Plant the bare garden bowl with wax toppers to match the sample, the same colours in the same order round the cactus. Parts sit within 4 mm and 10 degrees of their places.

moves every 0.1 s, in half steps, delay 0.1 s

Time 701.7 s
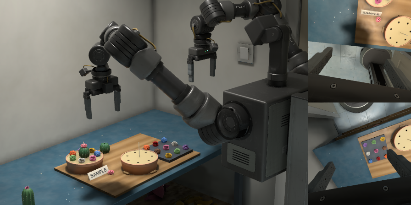C518 R544638746500600500424500435110e606571756 L451650678500600500576500565110e476577620

hold
B500500503
B500500510
B500500520
B500500531
L498500496 B500500541
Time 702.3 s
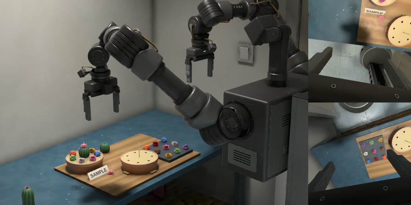C518 R540638744500600500426500432110e603571756 L450650672500600500574500568110e477577617

R498500496 L498500494 B500500550
B500500558
B500500565
R500498498 B500500571
L502500498 B500500577
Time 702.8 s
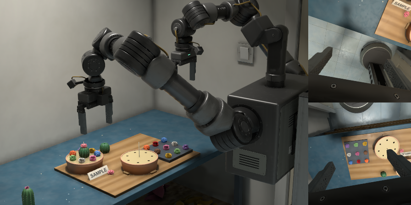C518 R521638726500600500444500417110e578571752 L449650636500600500556500583110e489577587

B500500581
R500500498 B500500583
B500500584
B500500583
B500500582
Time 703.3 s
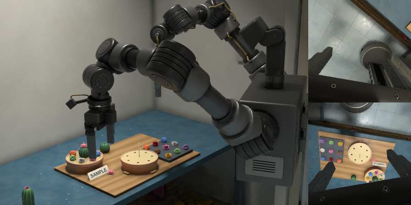C518 R503638700500600500468500405110e554571743 L459650594500600500532500595110e507577560

B500500579
B500500575
B500500571
B500500563
L500498502 B500500556
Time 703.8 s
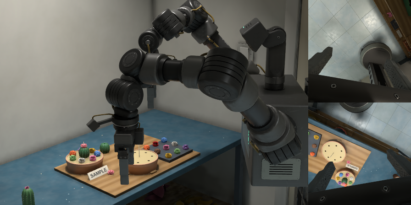C518 R493638668500600500497500400110e527571721 L482650553500600500503500600110e542577533

B500500547
R500500504 B500500539
B500500528
L498500502 B500500518
R500500504 L498500504 B500500509
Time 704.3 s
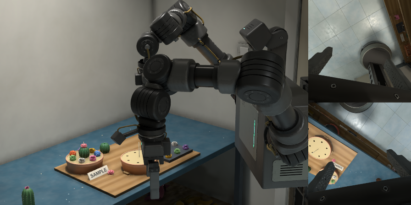C518 R492638654500600500510500400110e520571711 L495650538500600500490500600110e556577527

L498500506
hold
R500500502
hold
L500500498
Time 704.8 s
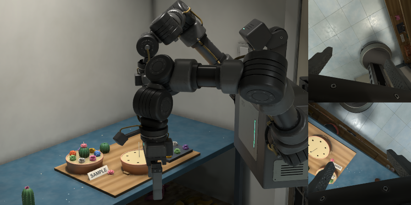C518 R492638653500600500511500401110e519571710 L496650538500600500489500599110e558577526

hold
hold
hold
R500498500 L500496500
R500488500e500488500 L500488500e500488500
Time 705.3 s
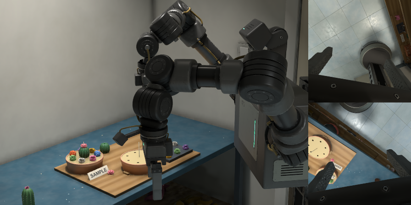C518 R492638653500600500511500401110e519571710 L496650538500600500489500599110e557577526

R500474500e500474500 L500474500e500474500
R500460500e500460500 L502460500e500460500
R502450502e502454498 L502450502e502454502
R502442502e506450498 L500444502e502450506
R500448500e504452498 L500448500e500452504
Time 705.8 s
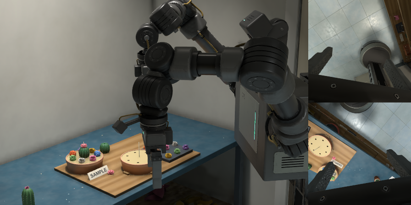C518 R492629653500600500511500401110e519564710 L496641538500600500489500599110e558570527

R500456500e500454500 L500454500e500456500
R500458500e498456500 L500458500e500456498
R500454500e500456500 L500456500e500456500
R500454500e500456500 L500454500e500456500
R502458500e500456500 L500456500e500456500
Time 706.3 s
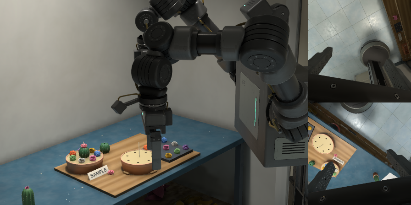C518 R492615653500600500511500401110e520550710 L496627538500600500489500599110e558556527

R500458502e498456500 L502458500e500456500
R500456502e500456500 L500456500e500456500
R500456500e500456500 L500456502e500456500
R500460500e498458502 L500460502e500458498
R500470500e492464504 L502470500e498464492
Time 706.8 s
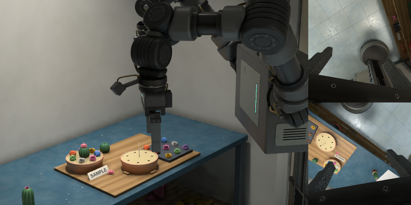C518 R492606653500600500511500401110e520541710 L496618538500600500489500599110e558547527

R500484500e492480504 L500484500e498480494
Re498492502 L500496500
hold
hold
hold
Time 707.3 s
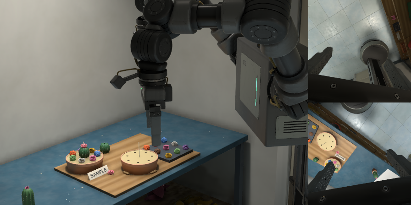C518 R492603653500600500511500401110e519536710 L496615538500600500490500599110e557542526

hold
R504510512500492500460e502498516
R504522526500484500460e504496532
R506534538500476500460e506496544
R506540546500472500460e506498550
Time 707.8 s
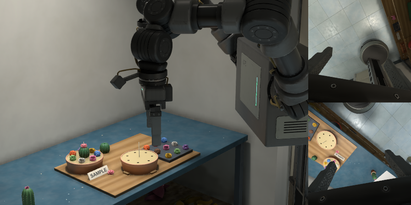C518 R492606656500600500518500402096e519536713 L496615538500600500489500599110e557542526

R510554560500468500460e496512564
R512568572500468500470e484526578
R514580582500468500500e480536586
R512582586500468500500e482540586
R513582588500468500500e486544582
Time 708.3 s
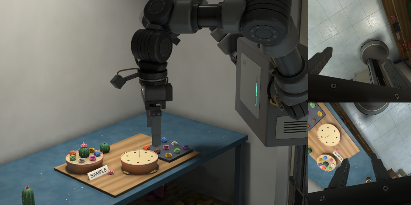C518 R495622673500600500544500410045e517540730 L496615538500600500489500599110e557542526

R514582586500468500500e490546580
R516580586500468500500e492548576
R514582584500470500500e494552574
R514584586500468500500e492566578
R514584586500468500500
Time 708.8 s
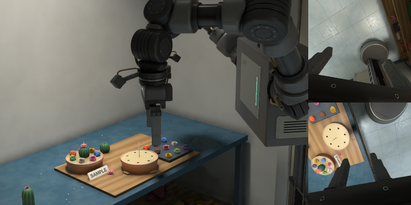C518 R498644695500600499567500426045e514552751 L496615538500600500489500599110e557542526

R513582588500468500500
R513584588502470500500
R514582586502470500500
R514584584502468500500
R514582584500468500500
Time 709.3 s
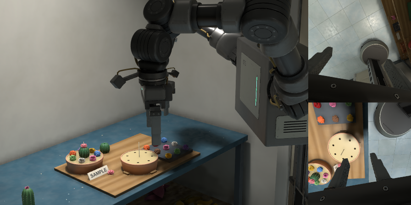C518 R501665717500600500585500448045e515571770 L496615538500600500489500599110e557542526

R514584586500468500500e542570570
R514584586500468500500e546566562
R514584584502468502500e550576560
R514586584502468502500e558584560
R514584582500468500500e560578550
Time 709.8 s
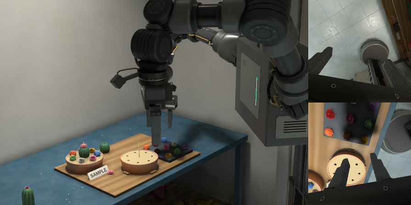C518 R505689741500600500597500476045e528594791 L496615538500600500489500599110e557542526

R514582580500468500500e562570544
R512578572500468502500e556558536
R510564556500472502500e542546524
R506546538502478502500e526530512 Le500500502
R502524518502488500500e512518506
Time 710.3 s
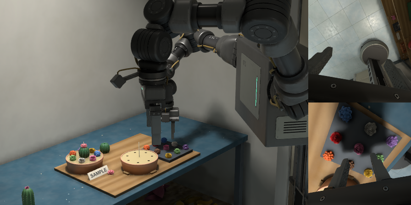C518 R507706757500600499600500500045e539606798 L496615538500600500489500599110e557542526

hold
hold
hold
hold
R500522498
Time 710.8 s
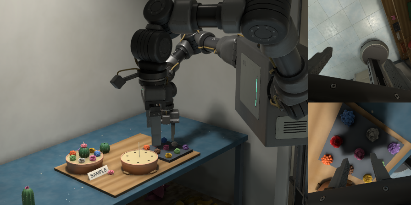C518 R507708758500600500600500503045e541609799 L496615538500600500489500599110e557542526

R500542496
R502546496500498500500
R500536498500498502479
R500522500
hold
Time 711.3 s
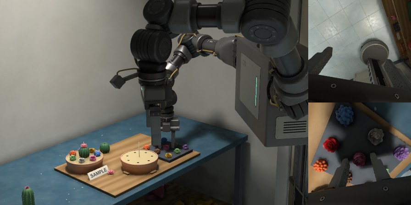C518 R507717758500600500600500504041e538612797 L495615538500600500489500599110e557542526

R502500500
hold
R500500500
hold
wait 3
R500484500
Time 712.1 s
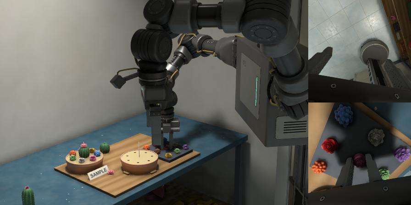C518 R508718758499600500600501504026e538612797 L496615538500600500489500599110e557542526

R498466496
R492448482
R486440462
R476440438
R468446418500500498500e428470458 Le498500500
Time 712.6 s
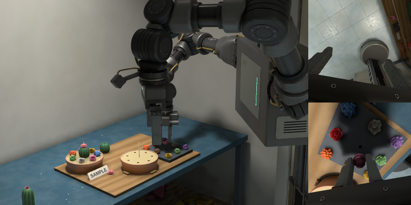C518 R506707753499600500600501504026e537609797 L496615538500600500489500599110e557542526

R463456408e412470441
R459462402e410470435
R461470402
R463476402
R465486404
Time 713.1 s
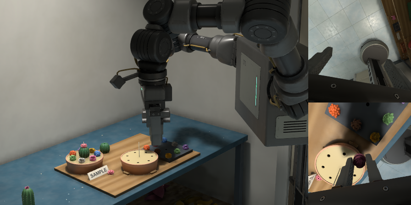C518 R496697729500600500600500504026e517603782 L496615538500600500489500599110e557542526

R467492412
R472502432
R482508456
R492508480
hold
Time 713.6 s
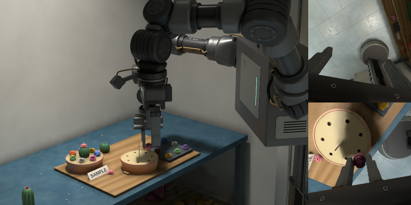C518 R489696711500600500600500504026e502602765 L495615538500600500489500599110e557542526

hold
hold
hold
R500520500e498508498
R502538500e496520496
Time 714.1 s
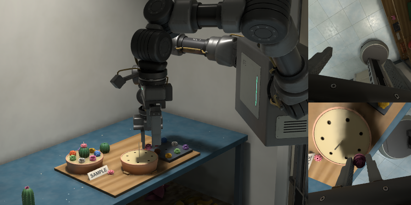C518 R489698711500600500600500504026e502603764 L496615538500600500489500599110e557542526

R502546500e494528496
R500540502e498526496
R500532502e498522496
R500522500e498514496
R500516498
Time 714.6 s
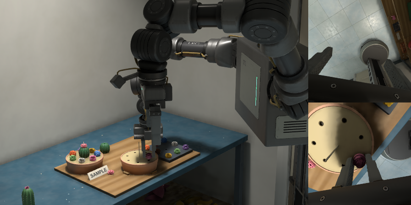C518 R489707711500600500600500504026e501608763 L496615538500600500489500599110e557542526

R500514500
R500510500
hold
hold
hold
R500500500500500500507
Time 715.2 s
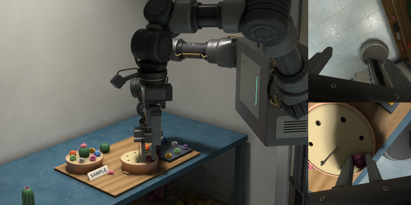C518 R489709711500600500600500504026e501610763 L496615538500600500489500599110e557542526

hold
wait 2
R502498500
R502484500
R500464502500500500511
R502442510
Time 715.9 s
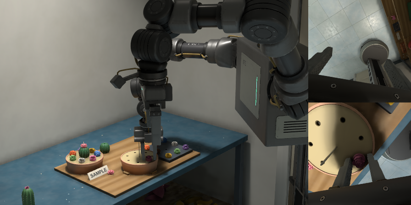C518 R490708711500600500600500504033e501610763 L496615538500600500489500599110e557542526

R506428524500496500500
R514432552500494500500
R520446580500492500500
R525470600500492500500e576480584
R527488608500492500500e584494584
